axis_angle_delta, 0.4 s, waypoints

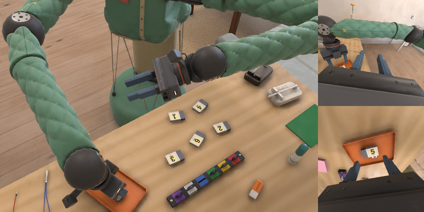R 888 245 864, -24 7 -97, -28 -96 0, 67. L 706 240 1076, 49 -83 -27, -86 -51 -1, 38. Camera 1123 455 1620, -57 -19 -80, -33 94 1

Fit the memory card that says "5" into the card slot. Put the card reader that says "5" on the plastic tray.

right position: 0.7 -0.2 5.0
left position: 0.0 0.0 0.0; rotation: 0.41 -0.01 -0.91 0.1
